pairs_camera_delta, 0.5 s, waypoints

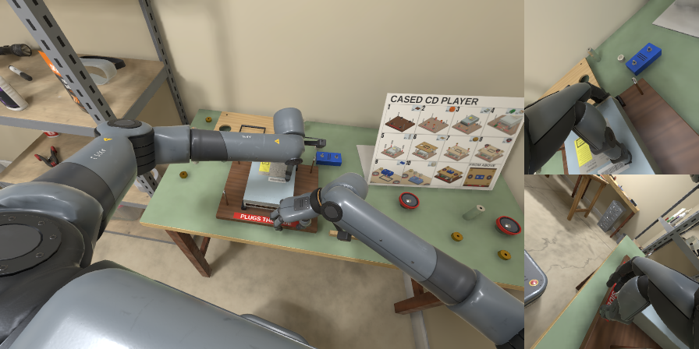R 79 146 671, -2 53 85, -100 -8 3, 36, tips 17 20 124, 26 73 125, 6 74 125, -13 40 67. L 88 -25 773, -5 80 60, -15 59 -80, 96, tips 17 10 122, 29 -102 124, 6 -107 124, -13 -40 67. Base. Camera 1494, 0 -60 -80

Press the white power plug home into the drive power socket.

R: position x=-19 y=-1 z=-4 rotation rx=+0.4 ry=+0.5 rz=+0.8 grip=-1 thumb thumb_x=+0 thumb_y=+0 thumb_z=+0 index index_x=+0 index_y=+0 index_z=+0 middle middle_x=+0 middle_y=-2 middle_z=+0 ring ring_x=+0 ring_y=+0 ring_z=+0 | L: position x=+1 y=+0 z=+3 rotation rx=+0.1 ry=+0.2 rz=+0.1 grip=-15 thumb thumb_x=+1 thumb_y=-1 thumb_z=+0 index index_x=-2 index_y=+11 index_z=+2 middle middle_x=+0 middle_y=+0 middle_z=+1 ring ring_x=+0 ring_y=+0 ring_z=+0 | base forward=+0 left=+0 turn_left=+0.0
